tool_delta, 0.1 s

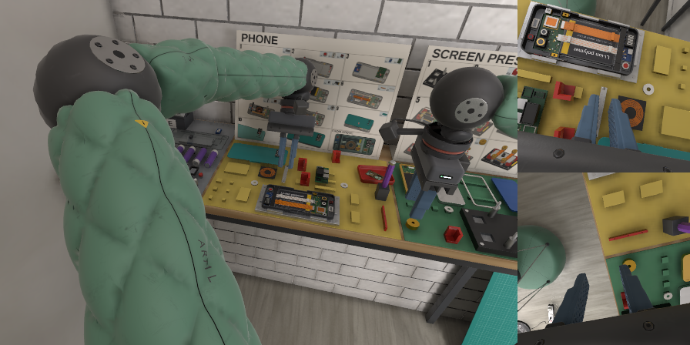R 303 385 410, 0 100 0, 22 0 98, 40. L 80 443 606, -11 87 -49, -98 0 21, 14. Camera 488, 2 62 79, 100 -3 0

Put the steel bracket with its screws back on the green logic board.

R500500500 L498500503500500500500
